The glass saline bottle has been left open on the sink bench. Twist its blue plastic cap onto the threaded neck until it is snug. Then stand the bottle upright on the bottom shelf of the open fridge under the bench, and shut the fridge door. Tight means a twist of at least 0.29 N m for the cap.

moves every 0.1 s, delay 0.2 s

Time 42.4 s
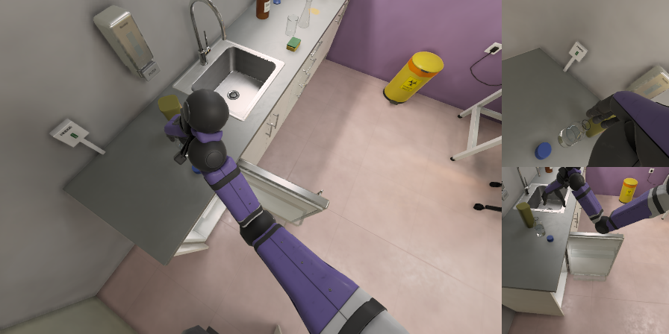C568 R454615314500600499414500551093t515490622i521603619m504605623r487605619l472601598e504625258

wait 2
Ri501500500r500493502l500498501
Ri502500500m501500500r500464501l501481507
Rm502500500r501442485l504457503
Rm502500500r503440464l509440482
Ri501500500r504463462l509453467
Rr503485473
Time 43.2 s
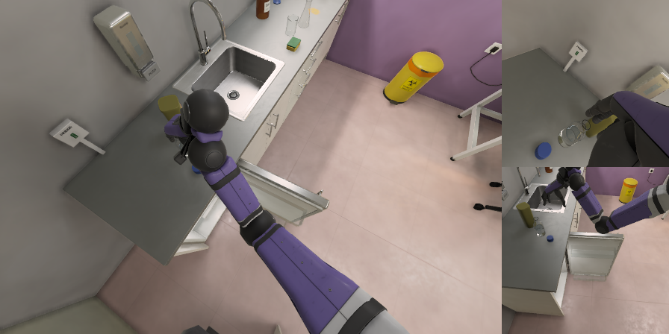C568 R454615314500600499414500551093t515490622i523603619m505605623r487569620l473580605e504625258

Rl502495488
Rr500499495l501499498
Rl501499498
R500501503500501499500r500500498
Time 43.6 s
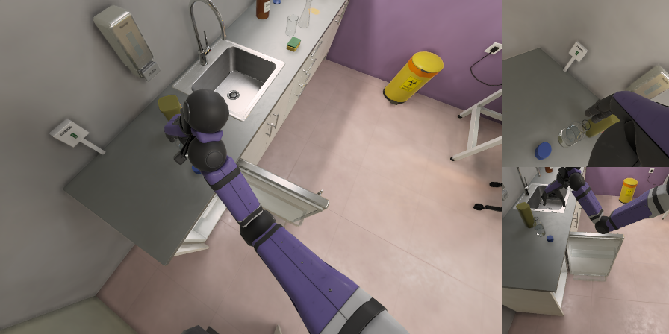C568 R454615314500600499414500551093t515490622i524603619m506605623r491532581l481534574e504625258

R501502506501502498500l501499498
R501503510502503497500l501500498
R502505514503503496500
R501506518504504495500
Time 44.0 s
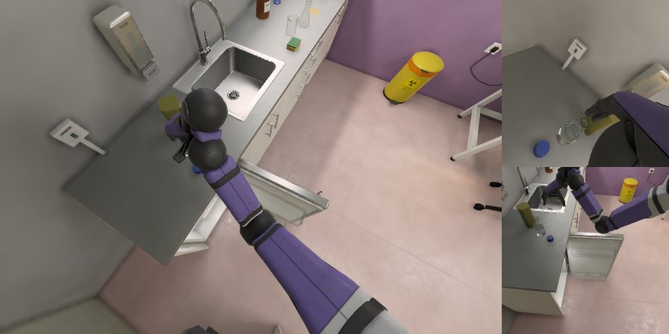C568 R454616316502600500415502552093t515490622i524603619m506605623r491532579l481532572e504625259

R501507521505505495500
R500508523506505495500
R499509525507505495500
R496510525507504495500
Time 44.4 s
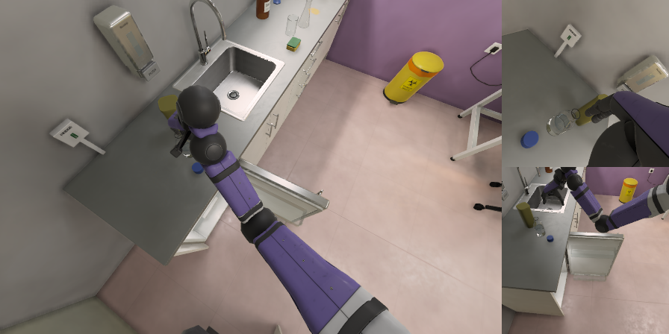C568 R455618324509599506418504558093t515490622i524603619m506605623r491532578l481532571e505625260

R494511525507503496500
R492512524507502497500
R490514521507500499500
R488516518506498500500
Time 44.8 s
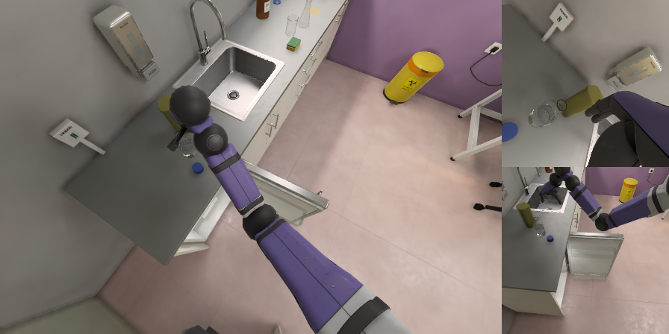C568 R453623335517598514422504562093t515490622i524603619m506605623r491532578l481532571e506624262

R486519514504497501500
R484520509502495502500
R483522504500494503500e504499505
R483525498499493504500
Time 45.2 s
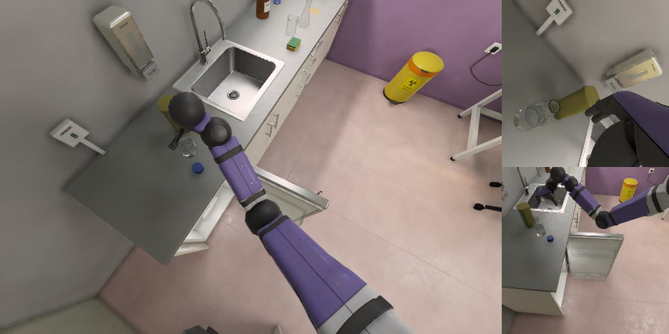C568 R449629341517596521421501561093t515490622i524603619m506605623r491532578l481532571e508623265

R486525494497493505500
R487527488494492505500
R490524486493492504500
R492522484492492504500
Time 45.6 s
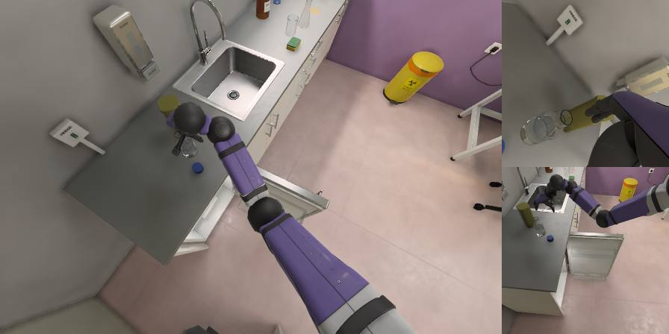C568 R442640340509597520415497553093t515490622i524603619m506605623r491532578l481532571e510622266

R495521482491493504500
R497518483491494503500
R498515483492495502500
R500512485493496502500
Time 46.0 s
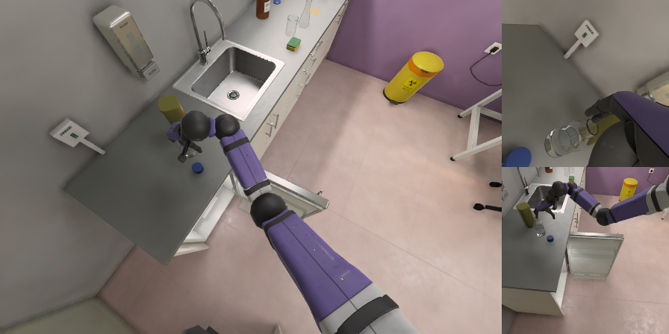C568 R438649333502599510410498544093t515490622i524603619m506605623r491532578l481532571e512621268

R501509488495497501500
R501506492496498500500
hold
hold
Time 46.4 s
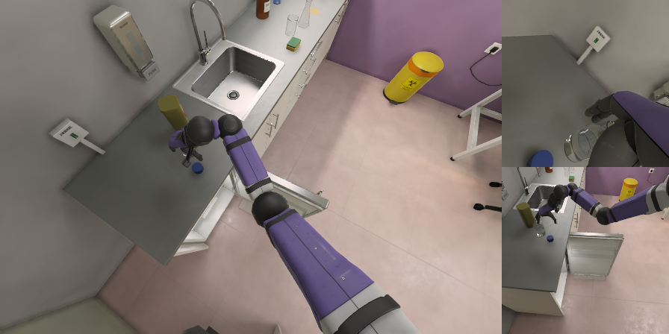C568 R438653328500600502408499539093t515490622i524603619m506605623r491532578l481532571e513621269

R500500500
hold
hold
R500507500t500507500i500495502m500493500
R499516501t500512500i500490503m500488500
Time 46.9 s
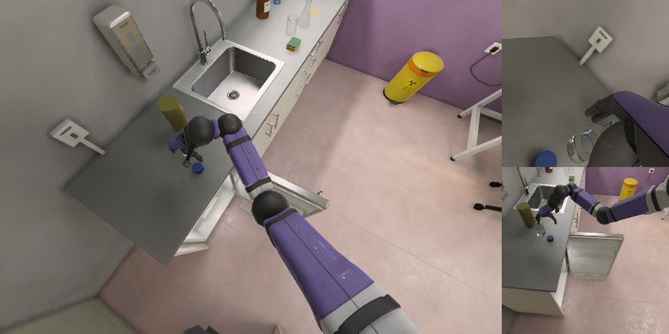C568 R438654326500600500408500538093t515490622i524603619m506605623r491532578l481532571e512620270

R499528501t500512500m500488500
R498535503500500501500m500496500
R499540503t500513500i500494501m500494500r500499498l501500499
R499541504t500502500i500497501m500497500r500500499l501500500
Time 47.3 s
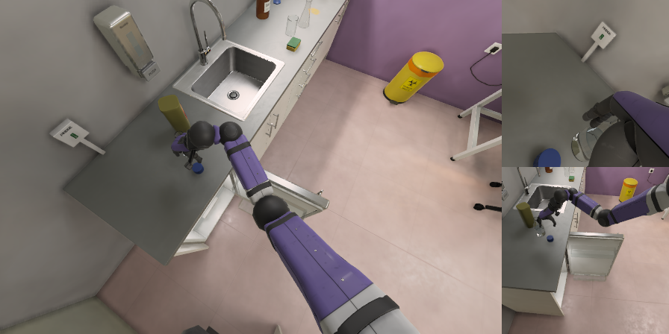C568 R438662327501600500408501538077t515502622i524594622m506593623r491532578l481532571e513623267

R499538503t500510500i499494501m500493500r500499499l501500499
R499535502t502527495i499484501m500484498r500499496l501499497
R499531501t500501500i500496501m500497500r499500500l500500501
R500528500t500489500i501505499m500505500r500500501
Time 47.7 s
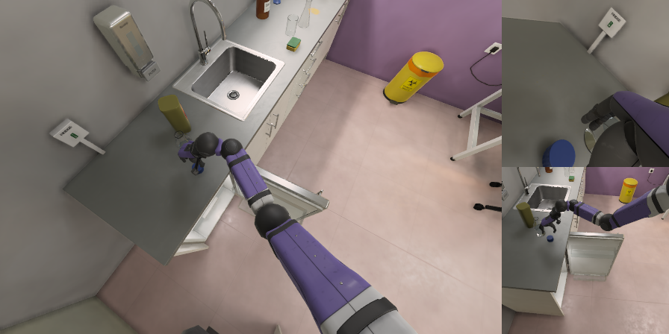C568 R437678328500600499408500538061t515512622i523588623m506587623r492531577l482532570e515627262

R500522500t499482501
R500518501
R499514501i500501500
R500511500
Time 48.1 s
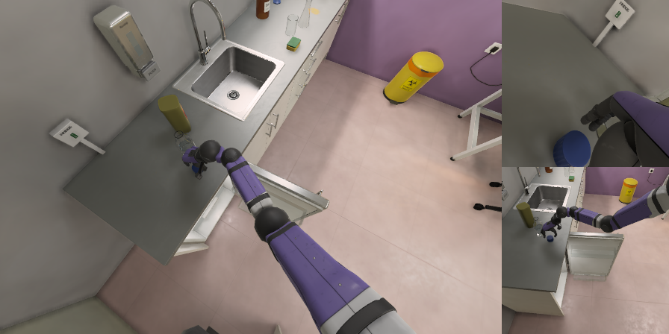C568 R437688328500600500408500538064t515509622i524588623m506588623r491531578l481532570e514629260

hold
R500502500
hold
hold
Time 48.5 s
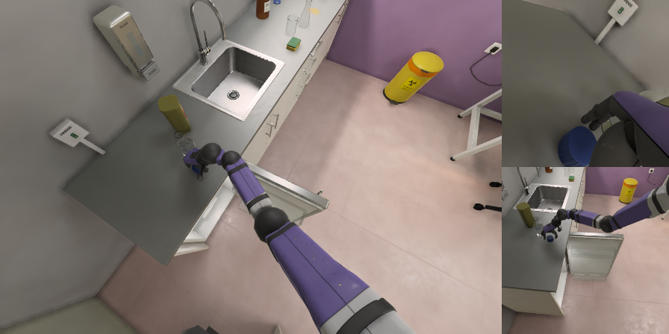C568 R437692328500600500408500538068t515506622i524589623m506589623r492531578l482532570e514629260

R500501500t500503500i500498500m500496500
R500503501t500511500i500490500m500488500
R499504501i500489500m500488500
R499503501t500509500i500489500m500488500
R499502500t500505500i500489500m500488500
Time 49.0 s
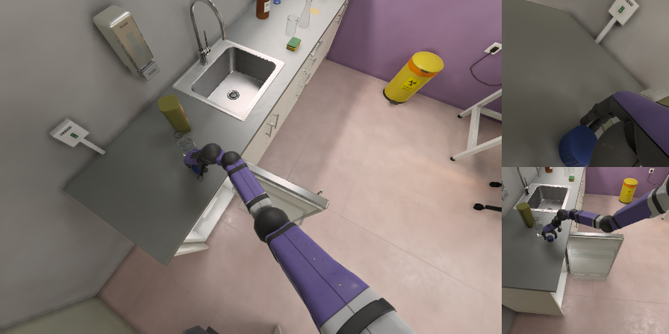C568 R437693329500600500408500538055t515512622i524583623m506581623r492531578l482532570e514629260

Rt500497500i500488500m500495500
Rt500500499i499499500m500499499l501500500
Rt501513498i499498499m500497498r500499497l501500497
Rt502524495i499495498m500493497r500499496l502499496
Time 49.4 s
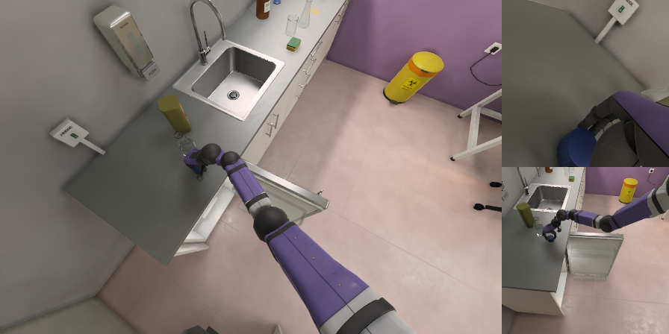C568 R437694329500600500408500538044t515513622i524571623m506572623r492531578l482532570e514628260

Ri499491498m500491497r500499496
Rt502523494i499486498m500486496r500499496l502499496
Rm500485496r500499496l501499496
Rr500499496l501499496
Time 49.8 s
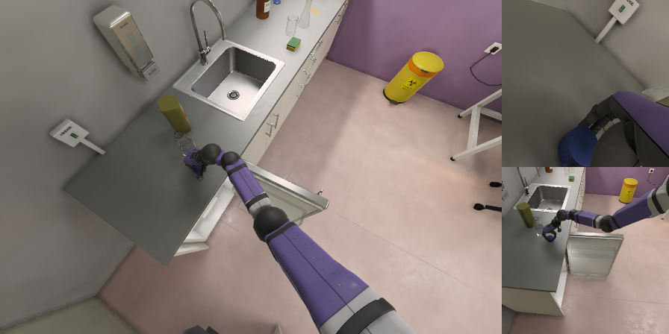C568 R437694329500600500408500538042t515517621i524574623m506574623r492530575l483531566e514628260

Rr500499496l501500496
Rt502524494r500499496l501500497
Rr500499496l501500497
Rr500499496l500500498
R500497500e500496501
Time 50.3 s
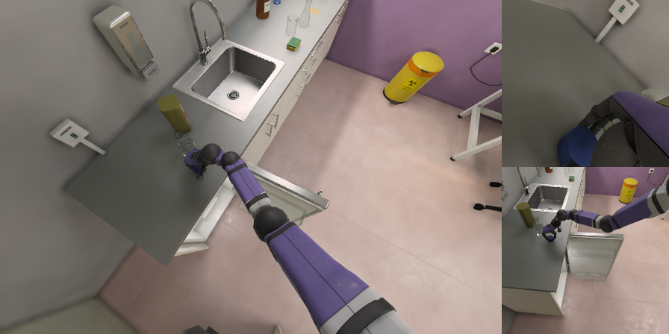C568 R437694329500600500408500538041t515517622i524573623m507573623r492528569l484530560e514628260

R500491500e500490501
R500483500r500500497l500501499e500483500
R500477500e501479500
R500473500e501477500
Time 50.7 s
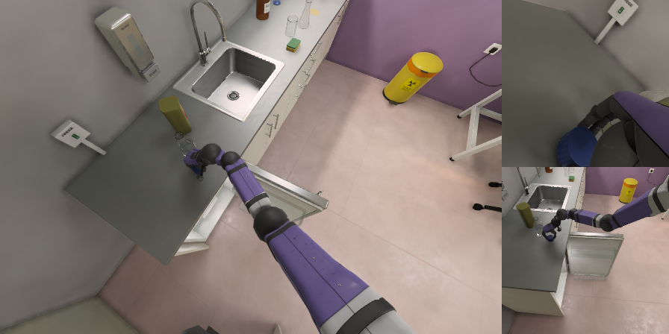C568 R437694329500600500408500538041t515516622i524573623m507572623r492528567l483530558e514628260

R500472500e501477501
R500474500e500477501
R500478500e500477501
R500477500e500477501
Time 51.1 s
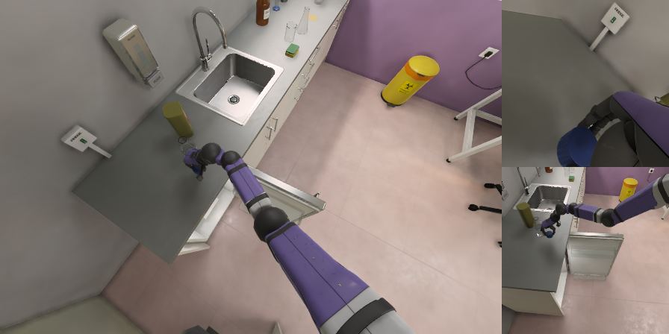C568 R437692329500600500408500538041t515516622i524573623m507572623r492528565l483531557e514628260

R500477501e500477501
R500478501e500477501
R500479500e500477501
R500477500e500477500
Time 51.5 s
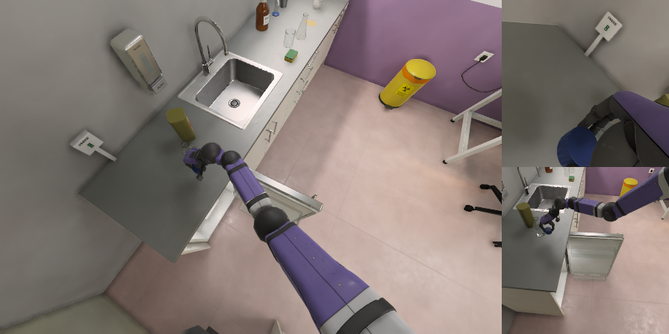C568 R437692329500600500408500538041t515516622i524573623m507572623r492528565l483531557e514628260

R500477500e500477500
R500478500e500477500
R500481500e500477501
R500487500e499481501
